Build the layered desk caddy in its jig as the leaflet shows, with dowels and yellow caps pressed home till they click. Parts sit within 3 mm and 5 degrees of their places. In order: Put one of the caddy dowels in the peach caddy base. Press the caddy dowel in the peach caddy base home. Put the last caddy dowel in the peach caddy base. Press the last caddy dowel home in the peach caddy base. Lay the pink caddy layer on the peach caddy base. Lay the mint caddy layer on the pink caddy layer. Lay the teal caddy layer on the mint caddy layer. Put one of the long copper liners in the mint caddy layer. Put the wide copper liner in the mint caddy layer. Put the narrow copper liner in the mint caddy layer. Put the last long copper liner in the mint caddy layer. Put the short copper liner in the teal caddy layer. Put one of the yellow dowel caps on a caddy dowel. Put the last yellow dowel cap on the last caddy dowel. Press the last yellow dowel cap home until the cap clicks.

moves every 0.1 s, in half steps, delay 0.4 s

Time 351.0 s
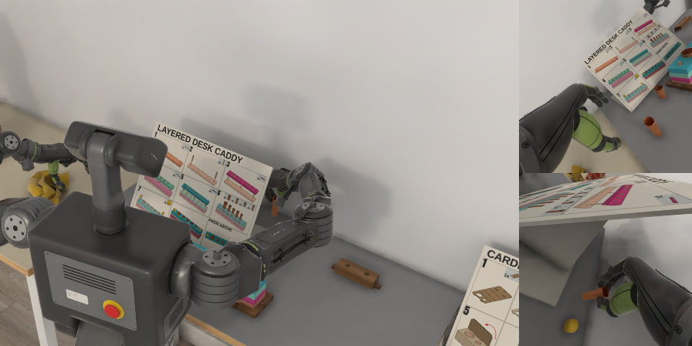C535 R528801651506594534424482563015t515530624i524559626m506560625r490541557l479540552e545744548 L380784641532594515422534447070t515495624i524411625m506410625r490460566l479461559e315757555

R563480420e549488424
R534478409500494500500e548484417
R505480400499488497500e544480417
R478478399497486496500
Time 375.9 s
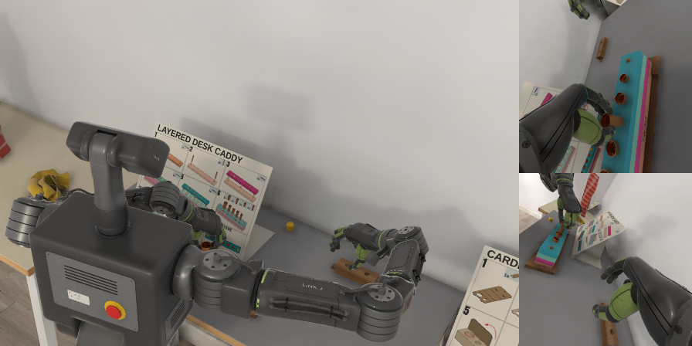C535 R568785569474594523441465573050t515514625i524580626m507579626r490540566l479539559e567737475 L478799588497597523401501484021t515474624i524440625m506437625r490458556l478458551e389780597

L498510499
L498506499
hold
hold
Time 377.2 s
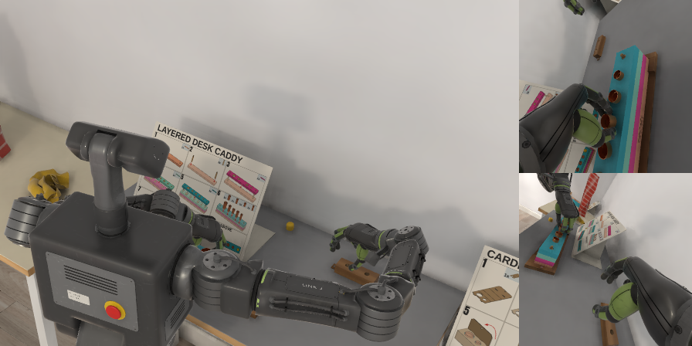C535 R568785569474594523441465573050t515514625i524580626m507579626r490540566l479539559e567737475 L479805588498597523401501484028t515478624i524437625m506433625r490457556l478458551e387783595

L449466510498500499500i500503501r500502505l500500502
L422476516497500498500i500503500r500501503e423480507
L407484519r500500502l501500502
L399492522497500501500i500501500
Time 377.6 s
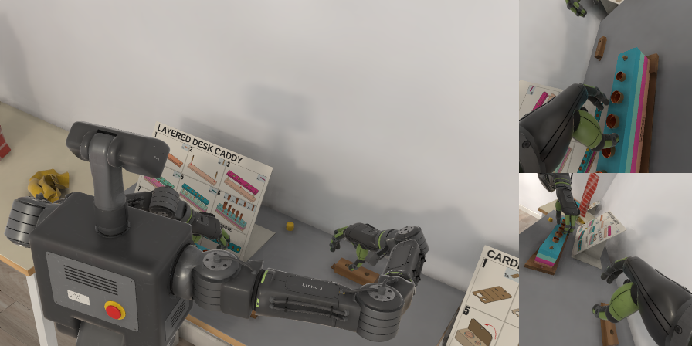C535 R568785569474594523441465573050t515514625i524580626m507579626r490540566l479539559e567737475 L478800588498597523401502484056t515488624i524415625m506419625r490458561l479461555e386780596

L397496521496502500500r500500501l500500502
L397498521496500500500l500500502
L399500522496500500500
L399506522
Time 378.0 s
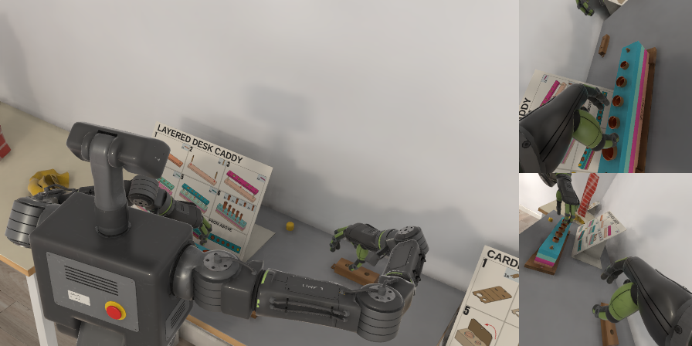C535 R567785569474594523441465573050t515514625i524580626m507579626r490540566l479539559e567737475 L458796592498598521401502484054t515488624i524419625m506419625r490460565l479461558e366776596

L400516520496500500500
L410534519
L424550517497500501500
L449556513
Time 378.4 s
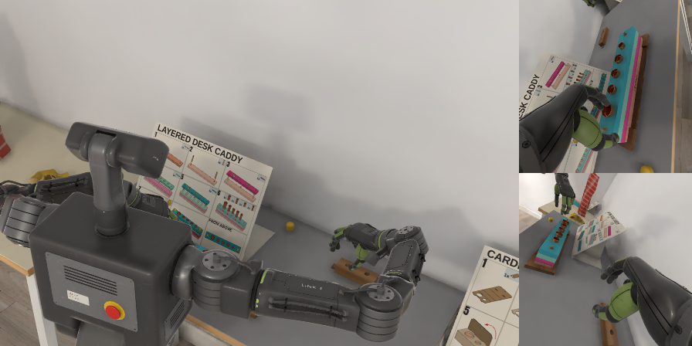C535 R568785569474594523441465573050t515514625i524580626m507579626r490540566l479539559e567737475 L438796597499598518401502484054t515488624i524419625m506419625r490460566l478461560e338766585

L471556507
L488546500
L496532500
L498514499
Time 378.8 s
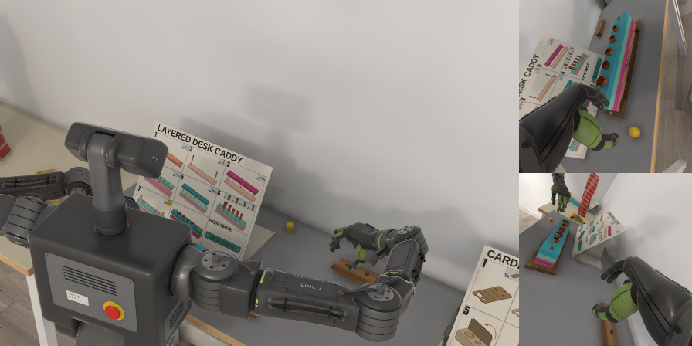C535 R567785568474594523441465573050t515514625i524580626m507579626r490540566l479539559e567737475 L420804600499599516401502484054t515488624i524419625m506419625r490460566l478461560e323756573

hold
hold
L497508496t500495500i500505500m501505500
L497516494
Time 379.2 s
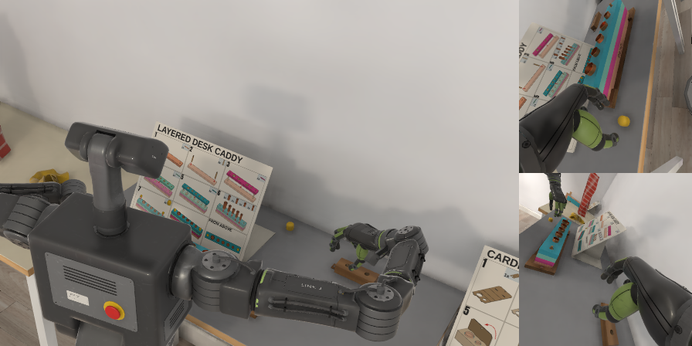C535 R568785569474594523441465573050t515514625i524580626m507579626r490540566l479539559e567737475 L418813601499599516401501484054t515488624i524419625m506419625r490460566l478461560e322757572

L497524494t500495500i500505500m500505500
L498528495499500497500t500496500i500505500m500505500
L497530496t500496500i500505500m500505500
L497528498t500496500i500505500m500505500
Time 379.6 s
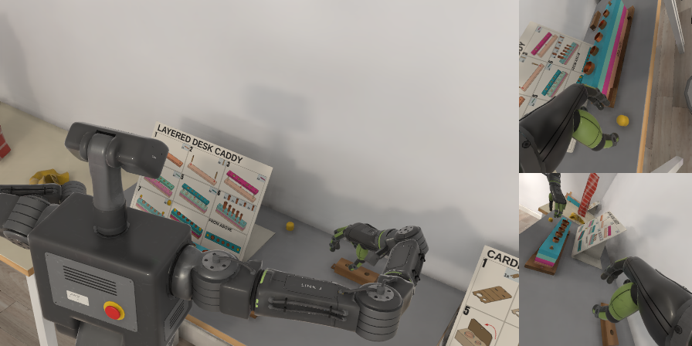C535 R568785569474594523441465573050t515514625i524580626m507579626r490540566l479539559e567737475 L418815600499599516401501484047t515485624i524422625m507423625r490460566l478461560e322757571

L498522499t500496500i500505500m500505500
L498516499t500496500i500505500m500505500
L498508499t500496500i500505500m500505500
Lt500496500i500505500m500505500
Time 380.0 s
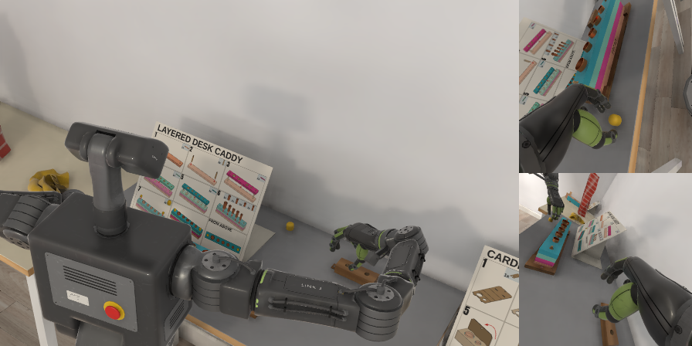C535 R567785569474594523441465573050t515514625i524580626m507579626r490540566l479539559e567737475 L418822600500599515401502484037t515480624i524428625m506429625r490460566l478461560e323760570

Lt500496500i500505500m500505500
Lt500495500i500505500m500505500
Lt500495500i500505500m500505500
Lt500499500i500506500m500505500
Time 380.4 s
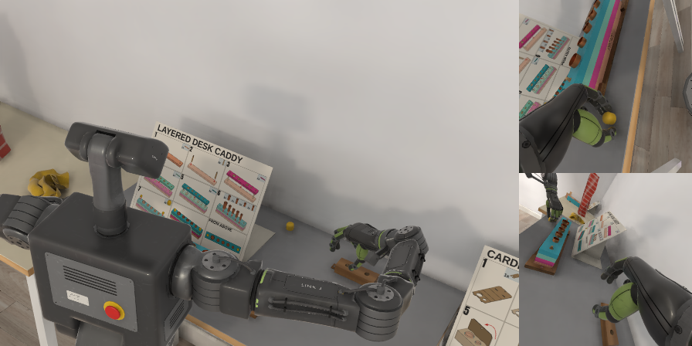C535 R568785569474594523441465573050t515514625i524580626m507579626r490540566l479539559e567737475 L418824600500599515401502484027t515476624i524434625m506434625r490460566l478461560e323761570

Lt500495499i499503499m500502499
Lt501485496i498506498m499505497r500499498l501500498
Lt503476492i498508496m499508495r500500497
Lt503476492i498510496m499509496r500500497l501500497
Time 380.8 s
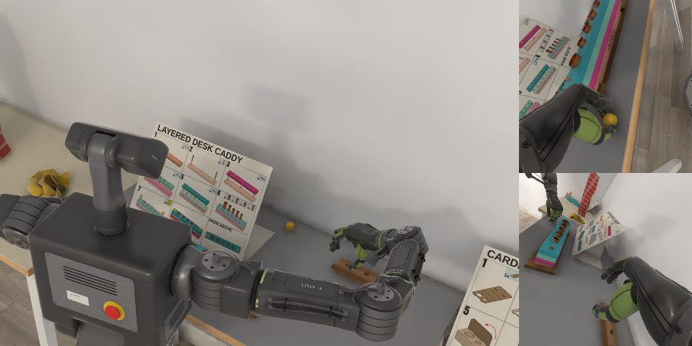C535 R568785569474594523441465573050t515514625i524580626m507579626r490540566l479539559e567737475 L418824600500599515401502484018t515473625i524440626m506440626r490460566l478461560e323761570

L498496499t503477492i498512495m500511495r500500497
L498486499i498513496r500500497l501500497
L499474497r500500497
L499460497r500500497l500500498
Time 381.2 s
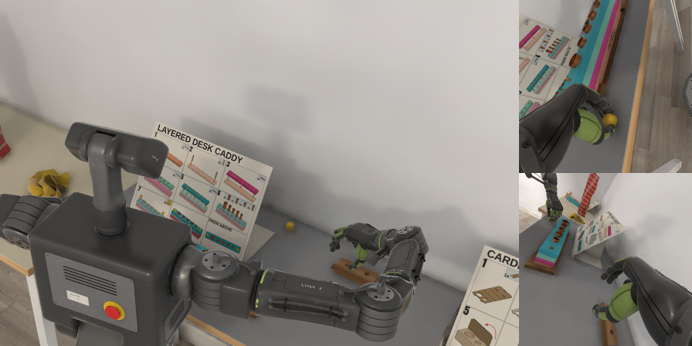C535 R567785569474594523441465573050t515514625i524580626m507579626r490540566l479539559e567737475 L418824600500599515401502484016t515470624i524439625m506440625r490460563l479461557e323761570

L498448499r500499497l500500498
L502434501
L508422502r500499498l500499498
L518412505
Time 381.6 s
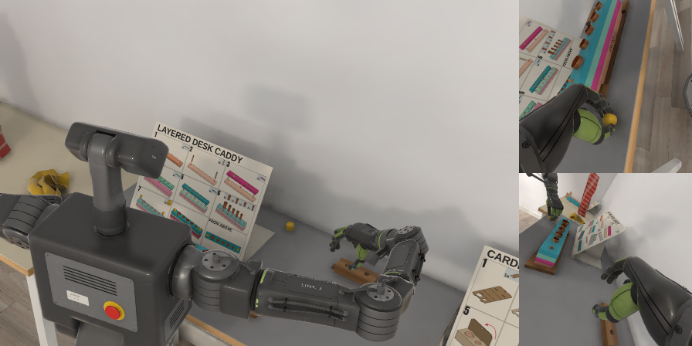C535 R567785569474594523441465573050t515514625i524580626m507579626r490540566l479539559e567737475 L418819600500599515401503484015t515470624i524440626m506440625r490460560l479461554e322759571

L531410510500498500500
L552428517500488500500r499499499l500499499e558532560
L571452525499478502500
L576478528499478502500
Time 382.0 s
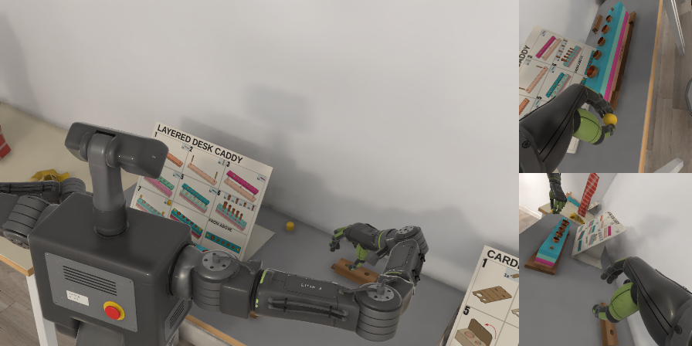C535 R567785569474594523441465573050t515514625i524580626m507579626r490540566l479539559e567737475 L420803601500599516401502484015t515470624i524440626m506440625r490459557l479460552e323755573

L571496525500482500500r500498499l500499499
L556508519503486499500
L541514513503488499500
L521516507
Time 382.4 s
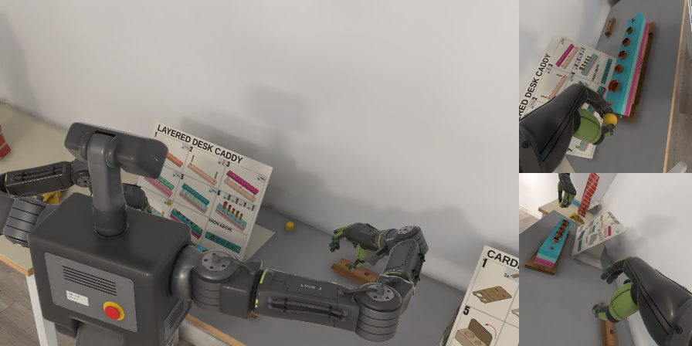C535 R567785569474594523441465573050t515514625i524580626m507579626r490540566l479539559e567737475 L432792605498599515403502474015t515470624i524440626m506440625r490458556l478459551e339764587

L505518503
L498512499500500500500
hold
hold
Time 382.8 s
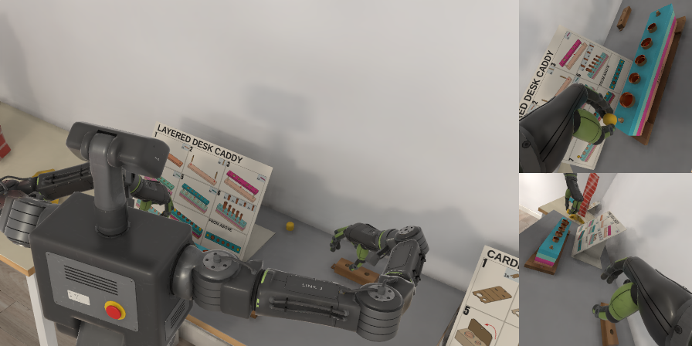C535 R568785569474594523441465573050t515514625i524580626m507579626r490540566l479539559e567737475 L444795610496599515407501464015t515470624i524440626m506440625r490457556l478458550e351770592

L497504501500500496500
L495510502499500493500
L492514502497500494500
L492514502497500494500
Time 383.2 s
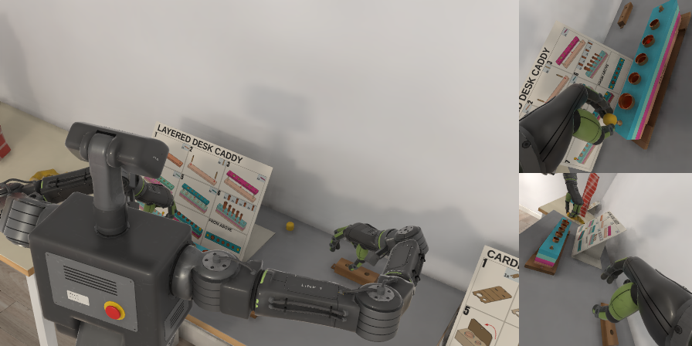C535 R568785569474594523441465573050t515514625i524580626m507579626r490540566l479539559e567737475 L444797610495599515407501464015t515470624i524440626m506440625r490457556l478458550e351771592

L495510502
L497506501499500497500
L498506499
L497506498
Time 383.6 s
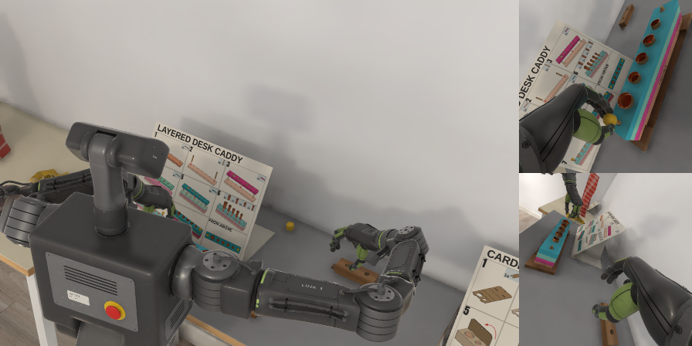C535 R568785569474594523441465573050t515514625i524580626m507579626r490540566l479539559e567737475 L444800610500599513407505464015t515470624i524440626m506440625r490457556l478458550e347772589

L497506498
L498506499
hold
hold
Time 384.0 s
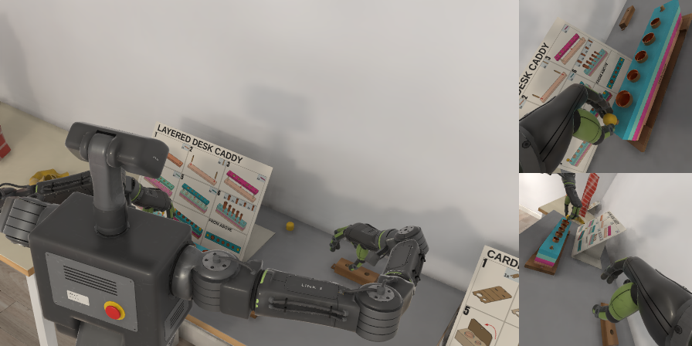C535 R568785569474594523441465573050t515514625i524580626m507579626r490540566l479539559e567737475 L444801610501599513407506464015t515470624i524440626m506440625r490457556l478458550e347772588

hold
L498500499t505472489i497516493m499513494
L498504499t505470488i497517493m499514494
L498508499
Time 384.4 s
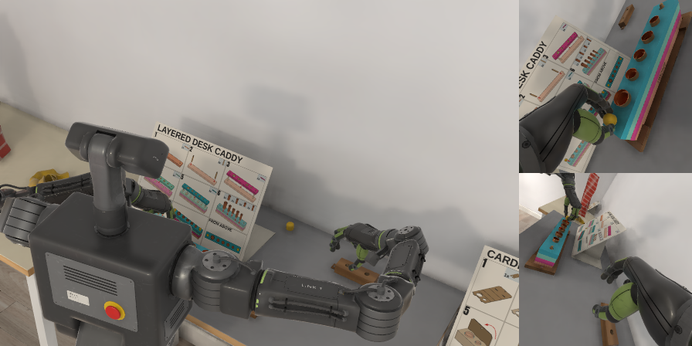C535 R568785569474594523441465573050t515514625i524580626m507579626r490540566l479539559e567737475 L444803610501599513407506464015t515470624i524440626m507440625r490457556l478458550e347773588

L498510499
L497510498
L496512500
L496516500
L496520500
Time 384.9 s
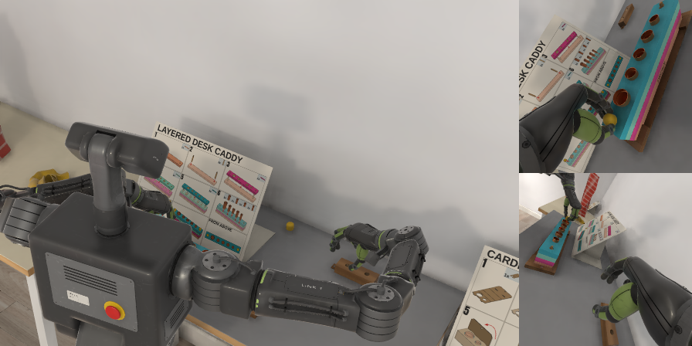C535 R568785569474594523441465573050t515514625i524580626m507579626r490540566l479539559e567737475 L444804610501599513407506464015t515470624i524441625m506441625r490457556l478458550e347773588

L494524499
L493524501
L493526501t503470488i496515494m499514493
L493532501
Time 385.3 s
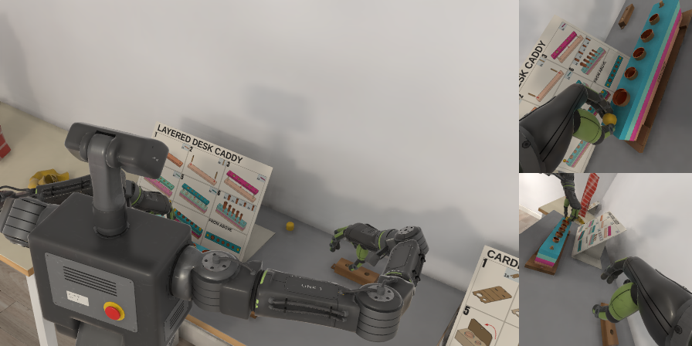C535 R568785568474594523441465573050t515514625i524580626m507579626r490540566l479539559e567737475 L444804610502599514407507464014t515470624i525441625m506441625r490457556l478458550e346774587

L491536500
L498500503500500500500
L496500503499500502500
L499502502
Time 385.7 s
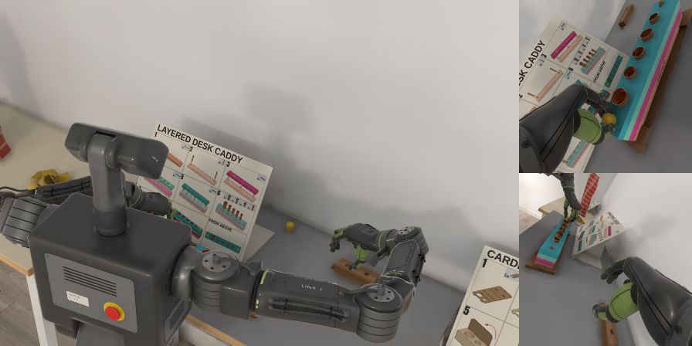C535 R567785568474594524441465573050t515514625i524580626m507579626r490540566l479539559e567737475 L444805610502599514407507464014t515470624i524440625m506440625r490457556l478458550e346774587

hold
hold
hold
L496502495496498503500
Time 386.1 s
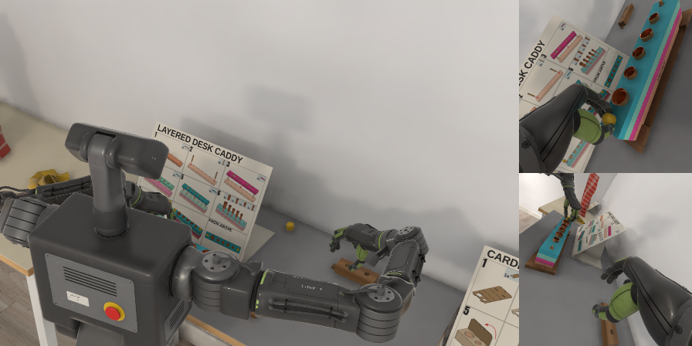C535 R568785569474594523441465573050t515514625i524580626m507579626r490540566l479539559e567737475 L444805611502599514407507464015t514469624i523440625m506440625r490457556l478458550e346774587

hold
L496502495
hold
hold
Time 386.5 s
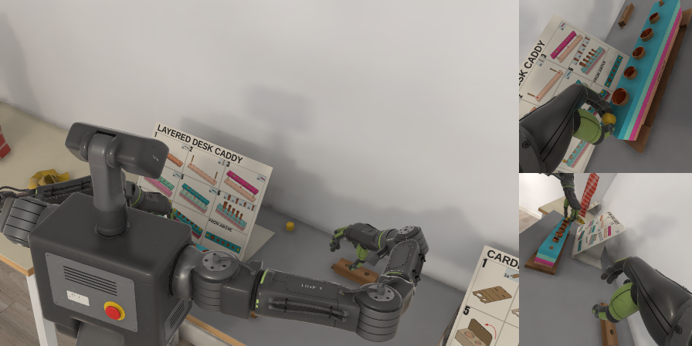C535 R568785568474594523441465573050t515514625i524580626m507579626r490540566l479539559e567737475 L444805610502599514407506464015t514469624i523440625m506440625r490457556l478458550e347774588

hold
R495502513499500497500t500501500i499499500m500499500 Lt502484495i499508497m500508497
R492508530500502496500 L497500498t501500500i500501500m500501500
R490516547499502493500 Lt500502500i500498500m500498500
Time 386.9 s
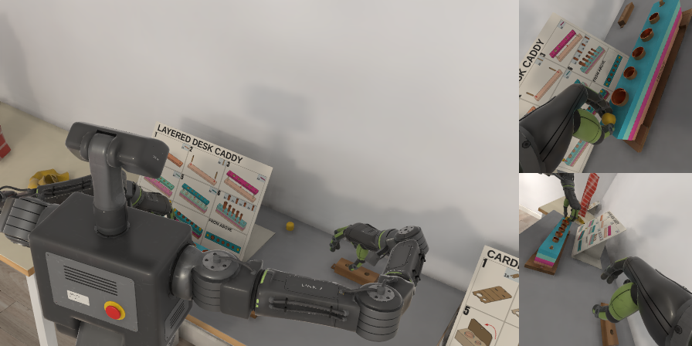C535 R568785569474594523441465573050t515514625i524580626m507579626r490540566l479539559e567737475 L444805610501599513407505463015t514469624i523440625m506440625r490457556l478458550e347774588

R487520561499502490500 Lt500504500i499496500m500496500
R482524577498502487500 Lt500509500i500489500m500489500r500501502l500501501
R479528587499504486500 L497496498t501517500i500481499m500483499r500504504l501502505
R477530590497504485500 L497482498t501518500i500486500m500485500r500501505l500501504
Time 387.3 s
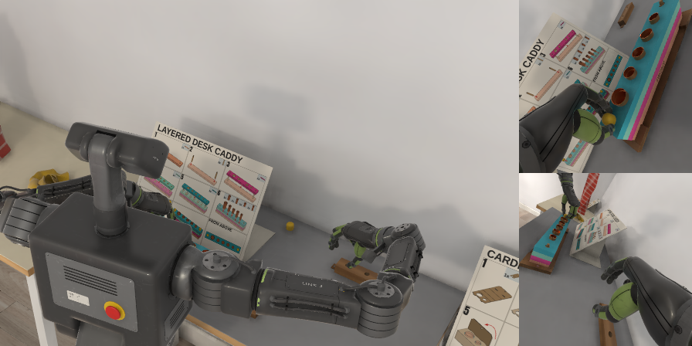C535 R567788576477595523441468574049t515515625i523579626m507579626r490540566l479539559e568737480 L444805610501599513407505463019t514472624i523438626m506438625r490457556l478458550e347774588

R475530591498504483500e495496587 L496468500t501511500i500493500m501492500r500501503l501502504
R472530592499504481500 L495450502t500501500r500499504l501501504
R471530594499506481500 L489438508t500496500l501501504
R467532592497506480500 L473432524499504497500r500499503
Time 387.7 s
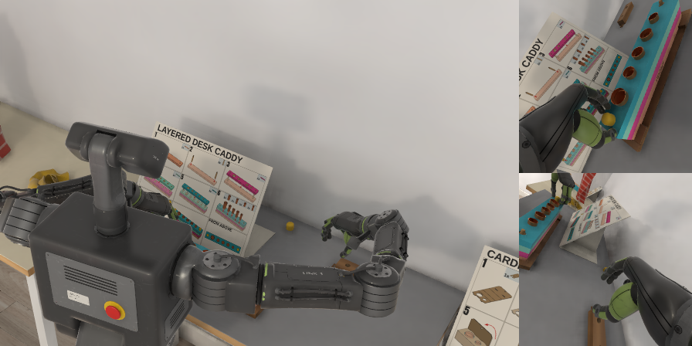C535 R563794593486597521439475576049t515515625i523579626m507578626r490540566l479539559e569739496 L444803610500599512407505463050t515486624i523421625m506422625r490459560l478460554e347773588

R461532591497504480500 L455436539497506494500r500500502
R458530589496504477500 L438454555497508489500l500500501
R454530587497506476500e451490596 L428472563499510486500r500501501
R450528582499506481500e445498595 L419488563497510485500r500501501
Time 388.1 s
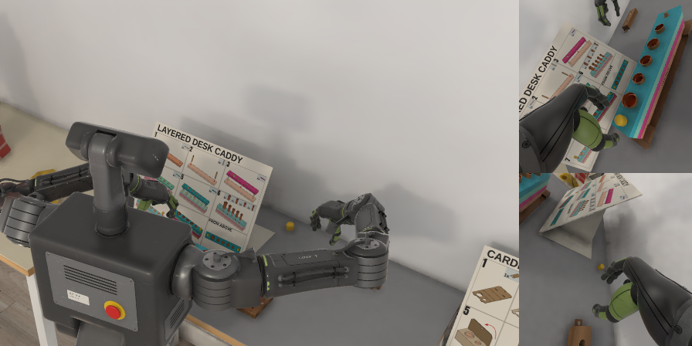C535 R557802616502598519439486578048t515515625i523579626m507578626r490540566l479539559e565738516 L440790614502599512407506465051t515486624i523420626m507420625r490458564l479461559e346767591

R449526575e442514584 L415496558495512484500
R454524559500502496500 L411500549495512484500
R459516546 L409498541497510485500
R468512528 L406498530499510486500
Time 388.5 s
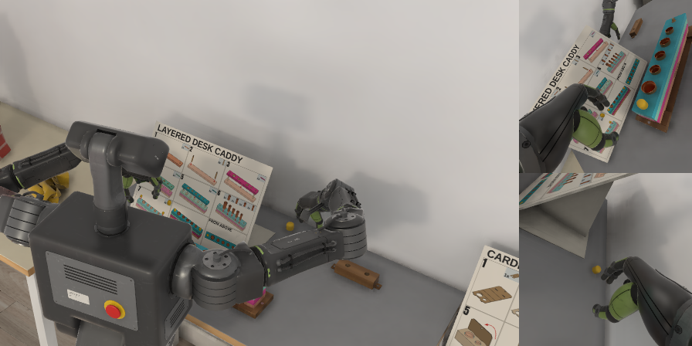C535 R547809636516597516441496580048t515515625i523579626m507578626r490540566l479539559e555738536 L424785627513599509405515471051t515486624i523420626m507420625r490459566l479461559e333759583

R478506515 L404498525498510487500
R490500506 L405498518497510489500
R496500500 L413498513496510491500
L424498508498508492500
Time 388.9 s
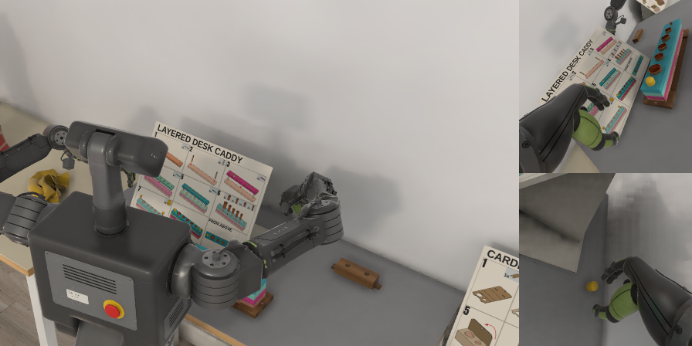C535 R540813645517597516441497581048t515515625i523579626m507578626r490540566l479539559e545742548 L407785636524597505406525477051t515486624i523420626m507420625r490460566l479461559e323753574

L438498505497506494500
L455498503497504496500
L470498500
L486498497500502500500
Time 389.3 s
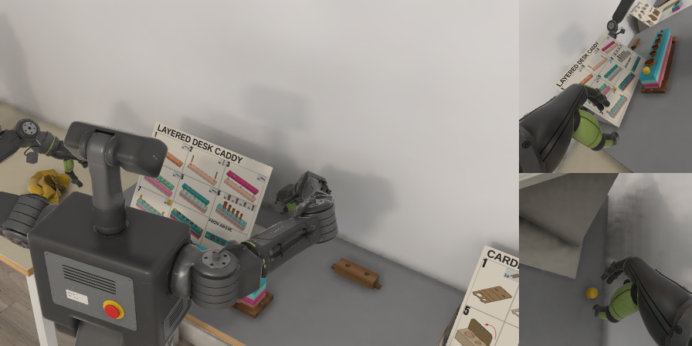C535 R538814646517597516441497581048t515515625i523579626m507578626r490540566l479539559e544742549 L388785640532595501407532483051t515486624i523420626m507420625r490460566l479461559e319750569

L497498496
L502498497500500500500
hold
hold
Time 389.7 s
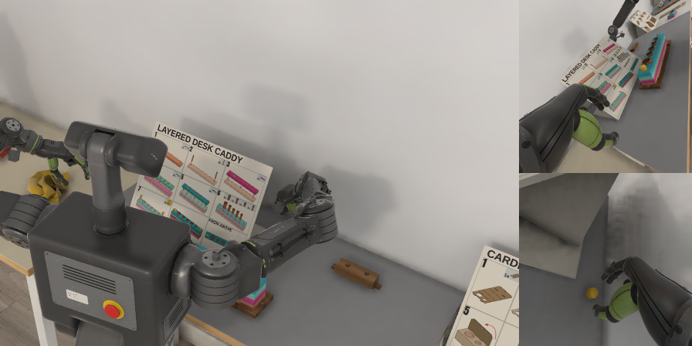C535 R538814646517597516441497581048t515515625i523579626m507578626r490540566l479539559e544742549 L380785640534594500407534484051t515486624i523420626m507420625r490460566l479461559e319749569

hold
R502496497 L503498495
R505496496
L503498495
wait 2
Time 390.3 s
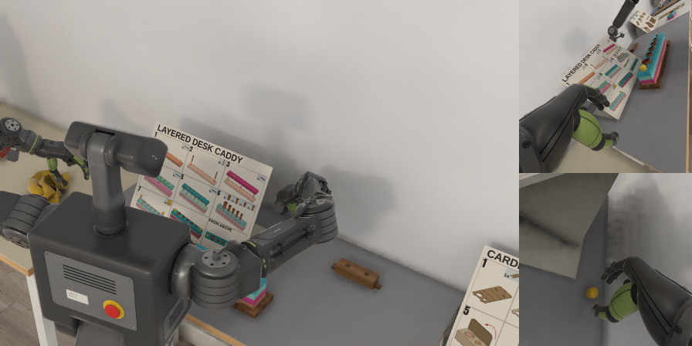C535 R538813646517597516441497581048t515515625i523579626m507578626r490540566l479539559e544742549 L380785640534594500407534484051t515486624i523420626m507420625r490460566l479461559e319749569

hold
R499510502t500505500i500494500m500495500
R499522506500498500500
R500532504t500505500i500494500m500495500
R501534503t500504500i500494500m500494500
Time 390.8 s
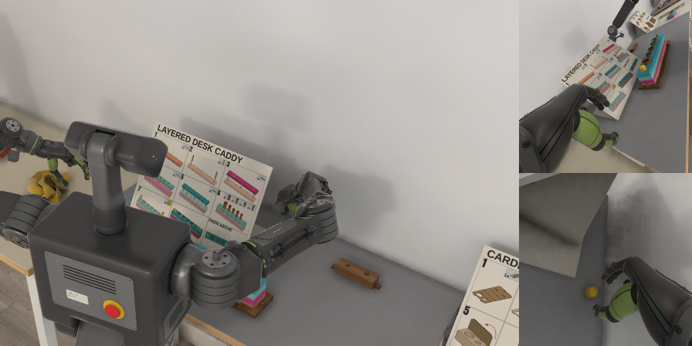C535 R539813646517597516441497581048t515515625i523579626m507578626r490540566l479539559e545742548 L381785640534594500407534484051t515486624i523420626m507420625r490460566l479461559e319749569

R502530501502500501500t500504500i500494500m500495500
R501522498t500505500i500493500m500494500
R500510496t500505500i500493500m500494500
Rt500505500i500493500m500494500
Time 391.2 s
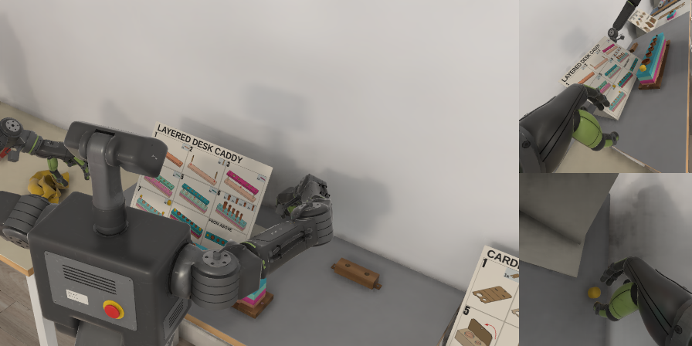C535 R539820647517597516440497580036t515521625i523571626m507572626r490540566l479539559e541748551 L381785640534594500407534484051t515486624i523420626m507420625r490460566l479461559e319749569

Rt500505500i500493500m500494500
R501498498t500505500i500493500m500494500
Rt500501499i500497499m500499499
Rt501510497i499495498m500496498r500500499
